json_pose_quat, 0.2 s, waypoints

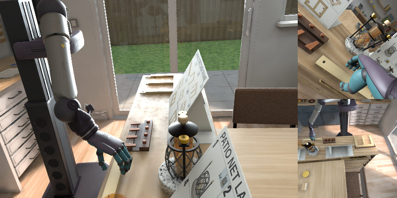R 371 -577 43, -1 -10 -99, 100 -9 0, 52, tips 15 13 124, 21 80 125, 4 81 125, -12 81 121, -27 83 110. Base. Camera 518 -1178 552, -3 91 -42, 100 0 -7
{"arm": {"position": [0.371, -0.577, 0.043], "rotation": [0.034, 0.737, 0.674, -0.039], "gripper": 0.052, "thumb": [0.015, 0.013, 0.124], "index": [0.021, 0.080, 0.125], "middle": [0.004, 0.081, 0.125], "ring": [-0.012, 0.081, 0.121], "little": [-0.027, 0.083, 0.110]}, "base": [0.000, 0.000, 0.000]}

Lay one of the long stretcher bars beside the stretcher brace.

{"arm": {"position": [0.371, -0.577, 0.033], "rotation": [0.032, 0.736, 0.675, -0.037], "gripper": 0.051, "middle": [0.004, 0.080, 0.125]}, "base": [0.000, 0.001, 0.000]}
